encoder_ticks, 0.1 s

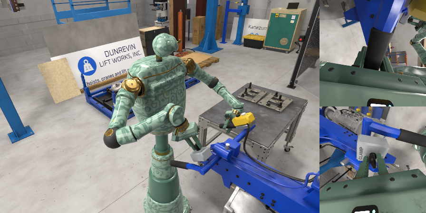R joints 59 54 -52 124 95 -97 150, 455 -197 745, 46 28 -84, -73 -42 -54, 22. L joints 17 53 -36 92 148 -65 -16, 402 202 590, 16 -94 -31, -46 -35 82, 33. Torso joints 755. Base. Camera 875 -812 1418, -63 58 -52, 70 71 -4
2716,2665,1462,3455,3127,940,3754,22,2238,2655,1633,3089,3733,1304,1868,33,755,0,0,2048

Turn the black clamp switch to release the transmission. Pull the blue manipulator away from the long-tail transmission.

2693,2686,1476,3477,3100,979,3810,45,2234,2657,1634,3091,3739,1299,1867,0,755,0,0,2048
